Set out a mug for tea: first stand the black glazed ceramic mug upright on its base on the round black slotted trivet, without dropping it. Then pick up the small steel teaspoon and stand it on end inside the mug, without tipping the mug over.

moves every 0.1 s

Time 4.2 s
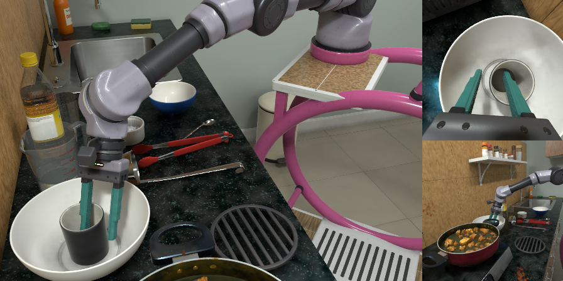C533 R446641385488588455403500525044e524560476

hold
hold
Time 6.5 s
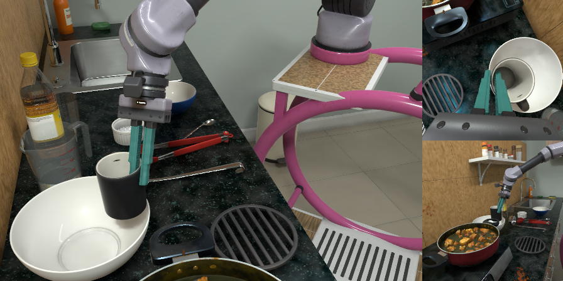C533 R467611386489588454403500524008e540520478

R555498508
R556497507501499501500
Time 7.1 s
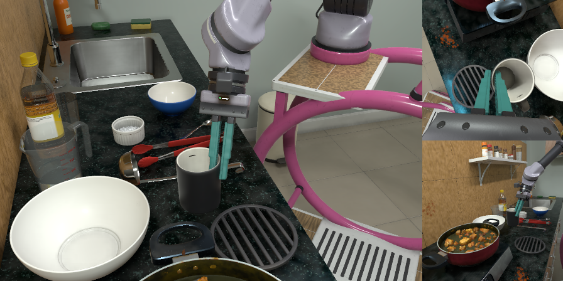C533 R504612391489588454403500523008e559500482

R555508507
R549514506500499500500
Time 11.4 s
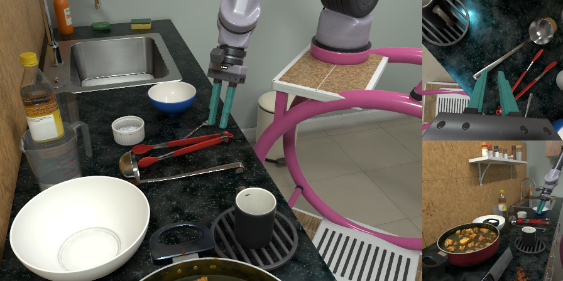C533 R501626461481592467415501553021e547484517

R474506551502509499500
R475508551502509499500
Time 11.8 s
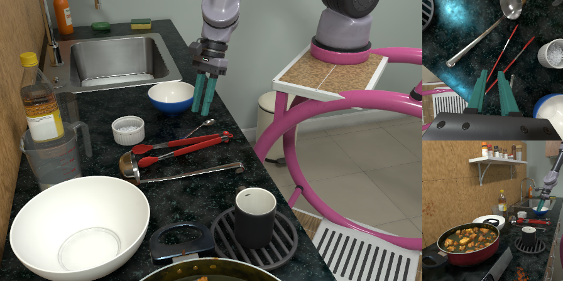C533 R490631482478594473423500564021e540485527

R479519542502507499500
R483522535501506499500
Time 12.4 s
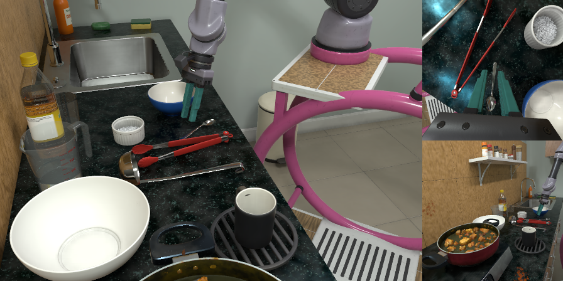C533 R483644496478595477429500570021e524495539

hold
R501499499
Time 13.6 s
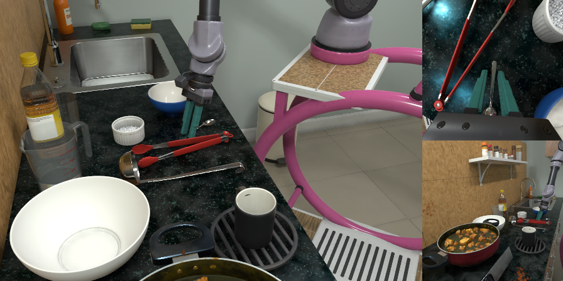C533 R482658497476594477430500571021e512508544

hold
R501499500
R501499500500500500479
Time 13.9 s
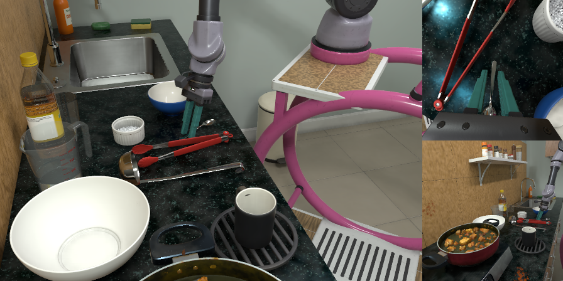C533 R482658497477595477430500571021e512508544

hold
R501499500
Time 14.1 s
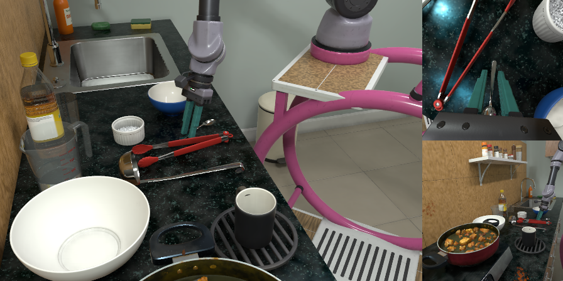C533 R483658497477595477430500571009e512508544

hold
hold
hold
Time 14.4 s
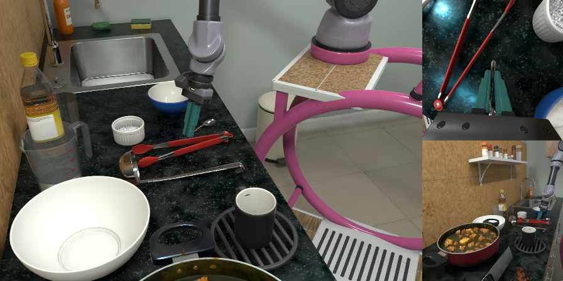C533 R483658497477595477430500571007e512508544

R501492500
R501481500
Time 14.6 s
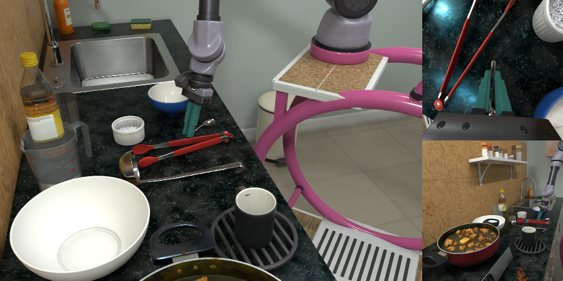C533 R483657497477595477430500571007e513507544

R500470500
R500465499
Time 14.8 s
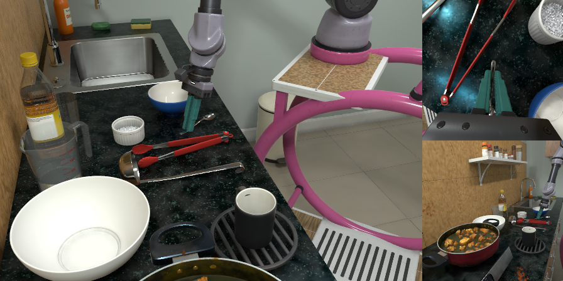C533 R482652497477594477430500571007e517502543

R501471499
hold
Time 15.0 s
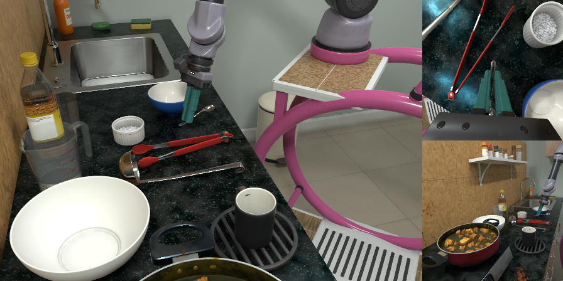C533 R483645497477594477430500571007e523496540

hold
R501499500
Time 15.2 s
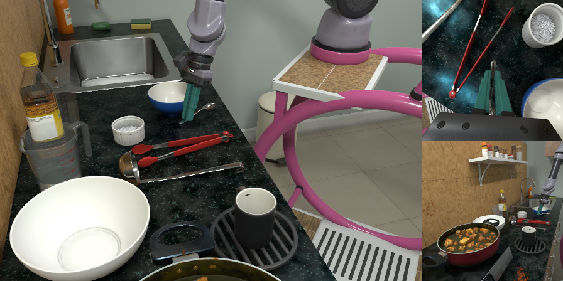C533 R482645497477595477430500571007e524495540

hold
R502492497500501501500
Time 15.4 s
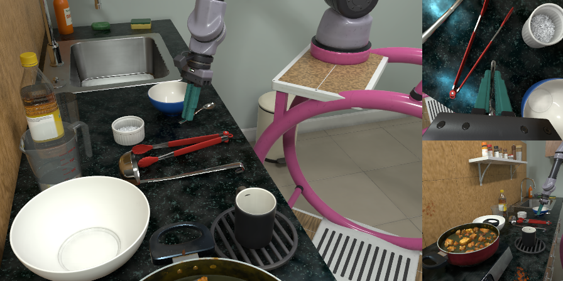C533 R483644497477595477430500571007e524495539

R503479490499502503500
R504466483497504506500
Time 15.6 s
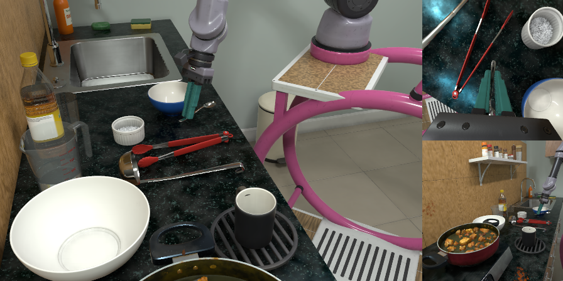C533 R483641495475594477431499572007e527492539

R505459477496505510500
R505457473495507513500
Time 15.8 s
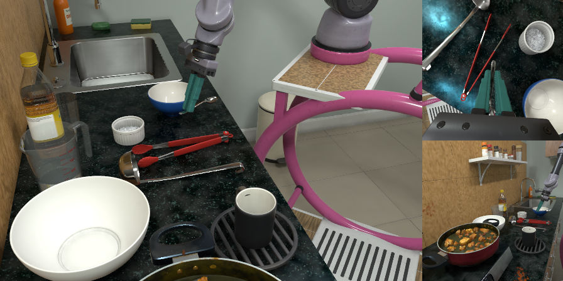C533 R483635492470592476433498574007e532487540

R506458467494508514500
R508461462493509514500
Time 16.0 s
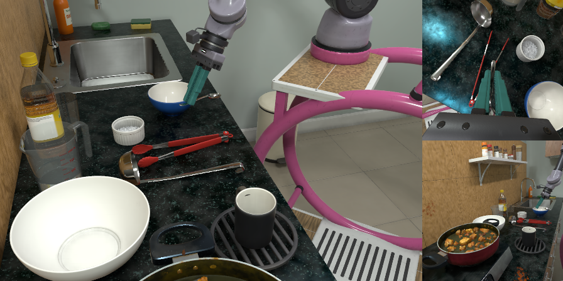C533 R485624484457587474439494579007e537484541

R510465458493509515500
R510469455493509515500
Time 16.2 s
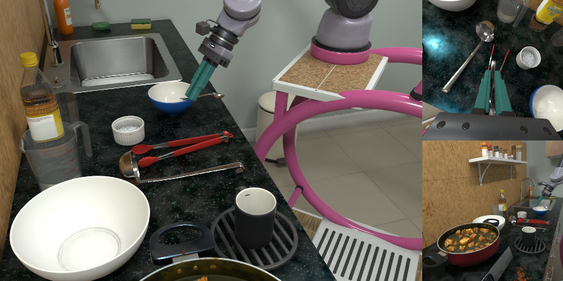C533 R486616476447580473445491583007e540482539

R512474452493509515500
R512478451493509515500
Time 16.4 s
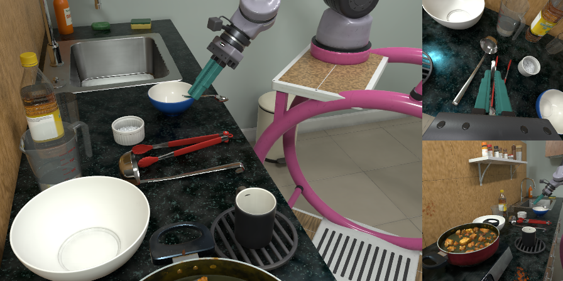C533 R489611466437573473451490587007e542482532

R512482451493509516500
R512484450493509516500
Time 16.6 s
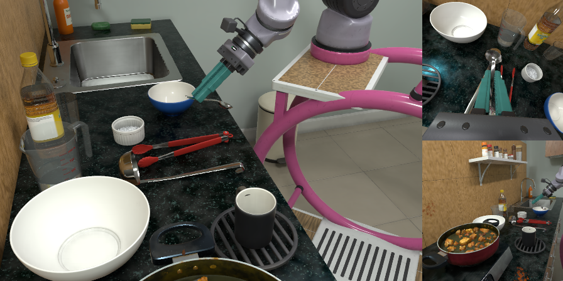C533 R491607456428564474458490590007e542484523

R513487450493509515500
R514489450493509515500
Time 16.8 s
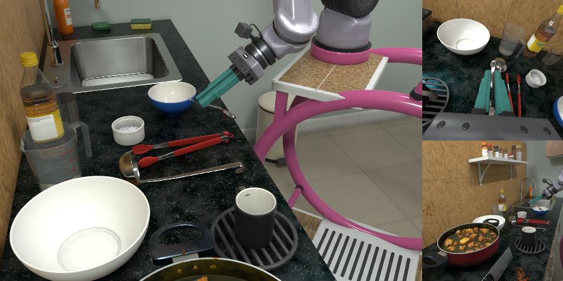C533 R493604445420555476465490593007e543488513

R514491450493510516500
R515491450494510516500
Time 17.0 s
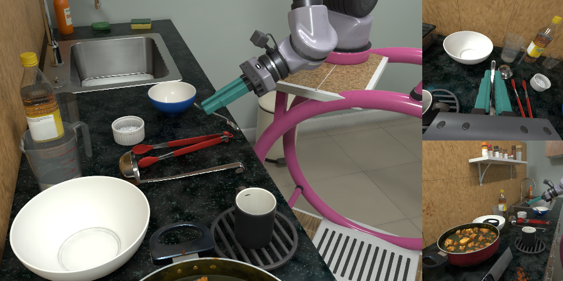C533 R496603434413544479473491596007e545493501

R515492450494509516500
R515493451493509515500
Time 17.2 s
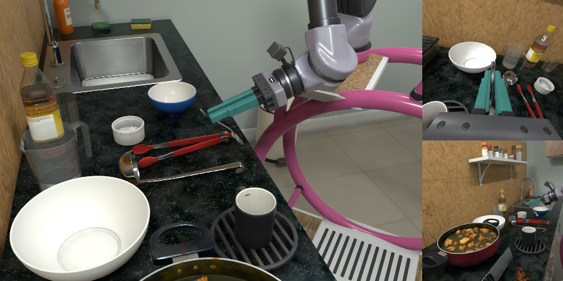C533 R499601424407534484480492598007e550500488

R515494452493508515500
R515495456494507513500
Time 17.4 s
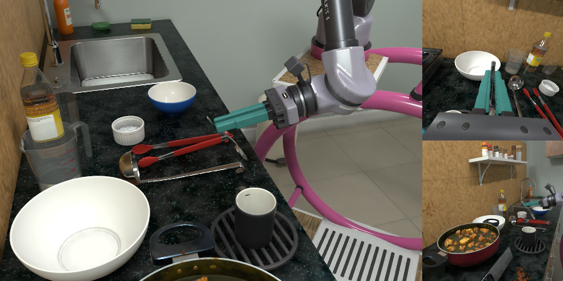C533 R502600413403523489487496599007e556507477

R513498461495506511500
R511500466496505508500e518531471
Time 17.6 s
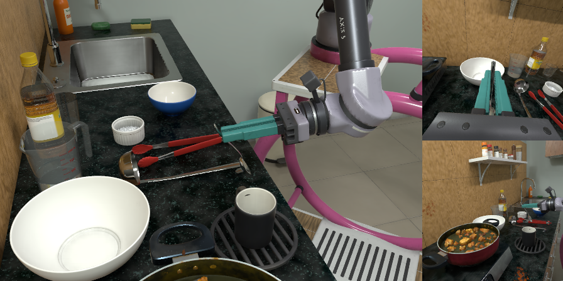C533 R504600405401515493492498600007e561514469

R510502471497503506500
R507502480
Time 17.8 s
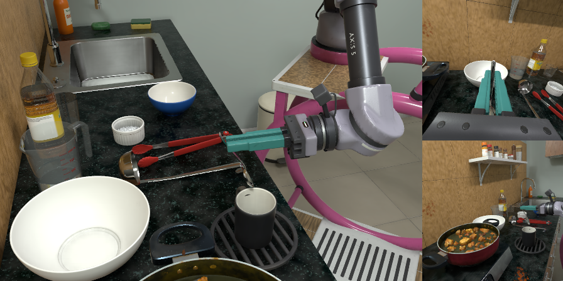C533 R506600398401510495495500600007e564520464

R505501491500500502500
R501499499
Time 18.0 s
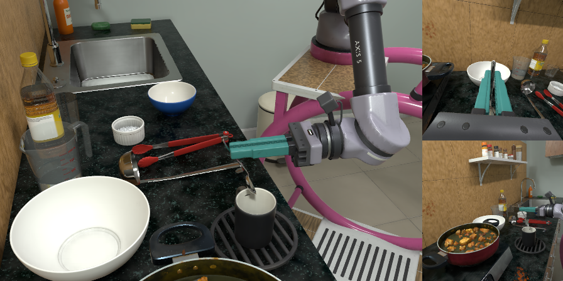C533 R507601396401509496496500600007e566522462

hold
hold
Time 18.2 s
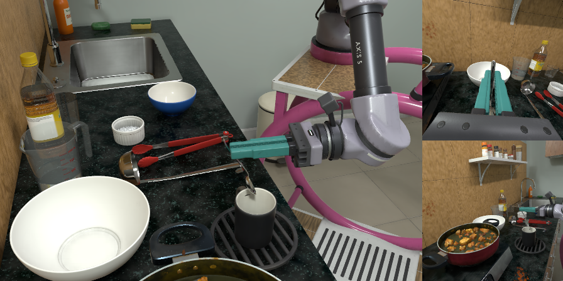C533 R507601396400509495495500600007e566522462

hold
R503514500
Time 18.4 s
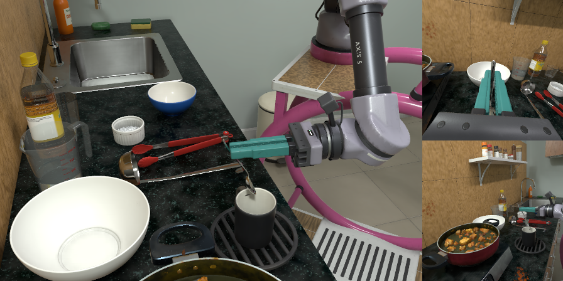C533 R507601396400509495495500600007e566522462

R506530501
R508540501
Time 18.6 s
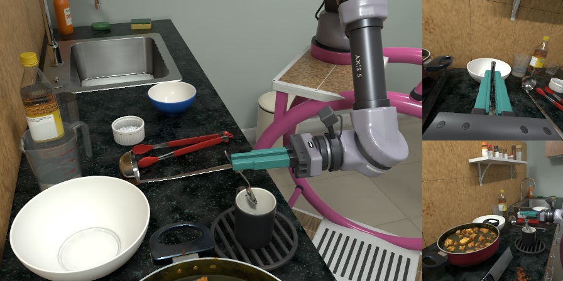C533 R508609396400509496496500600007e566526460

R509541501e510528484
R508537501
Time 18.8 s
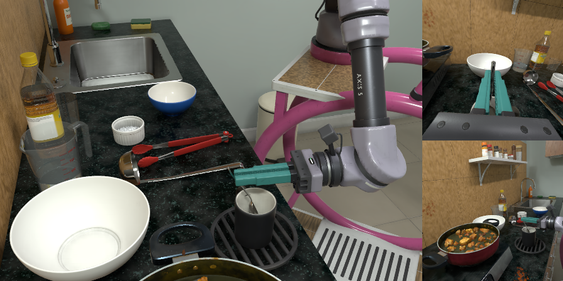C533 R509616396400509496496500600007e568532456

R507531501
R505524501
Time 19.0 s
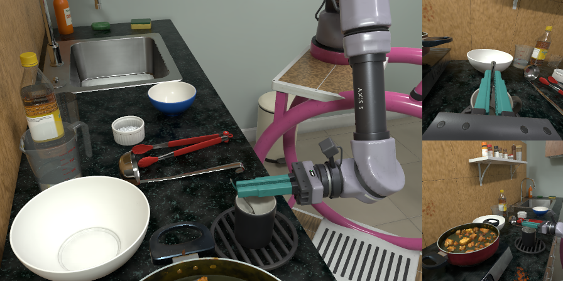C533 R511623396400509496495500600007e570538454

R504518501
R503509501
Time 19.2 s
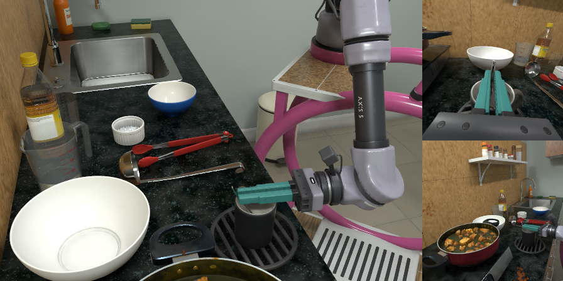C533 R511628396400509496496500600007e570541453

hold
hold
hold
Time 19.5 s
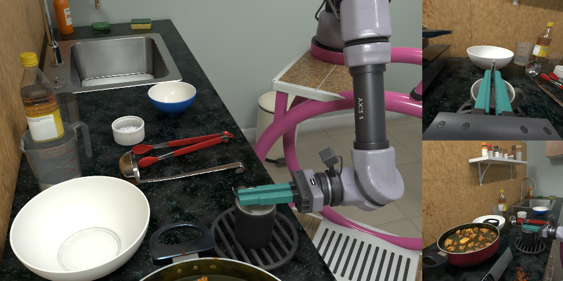C533 R512628396400509495495500600007e570542453

R501499501499500500515
hold
R501499500500500500500
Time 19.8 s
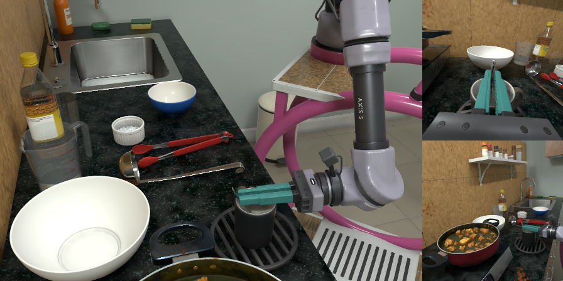C533 R512628396401509495495501600018e570542453

hold
R503499501
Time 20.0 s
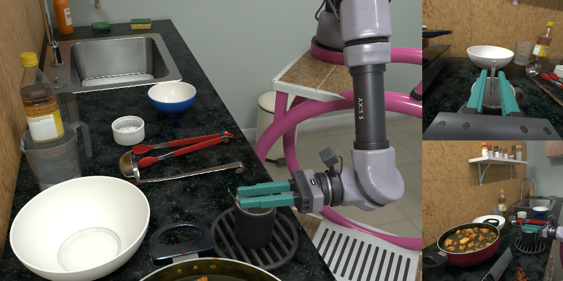C533 R512628396401509495495501600022e570542453

R511498502
R522496502
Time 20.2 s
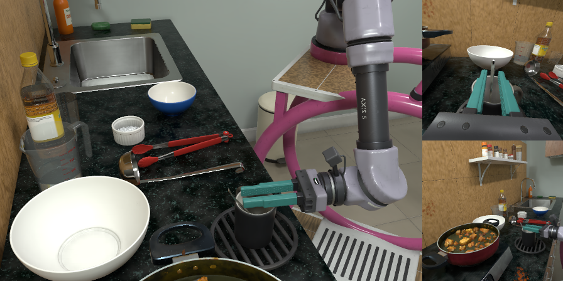C533 R514628396401509495495501600022e571541452

R531491502
R532485502
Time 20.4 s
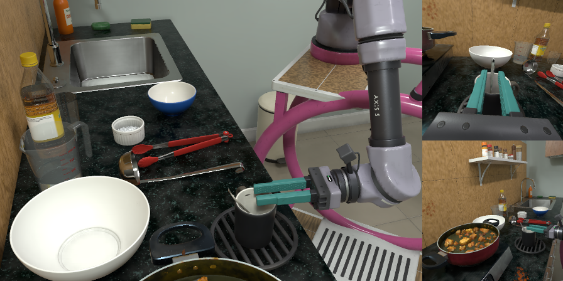C533 R521626397401509495495501600022e575540452

R529477502e514482503
R524472502
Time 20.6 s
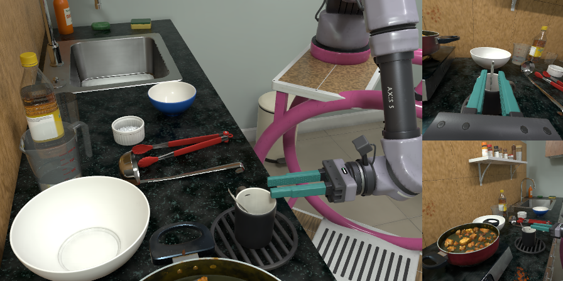C533 R527621397401509495495501600022e578536452

R518470502
R514474501
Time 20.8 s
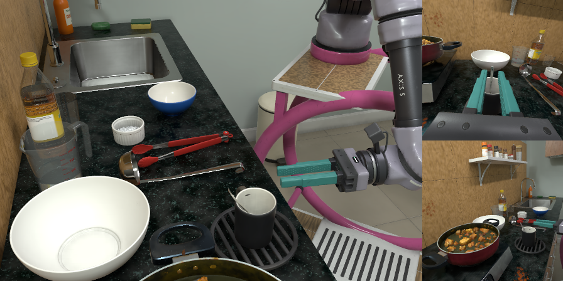C533 R530615397401509495495501600022e580531454

R508484501
R504494501
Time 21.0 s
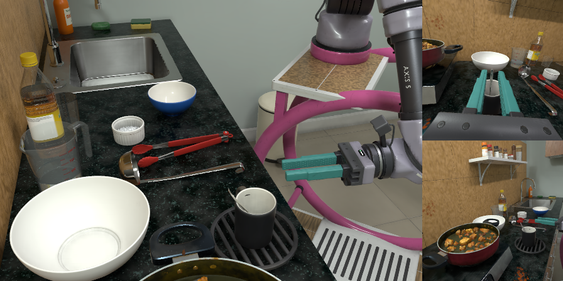C533 R532612397401509495495501600022e582528455

hold
hold
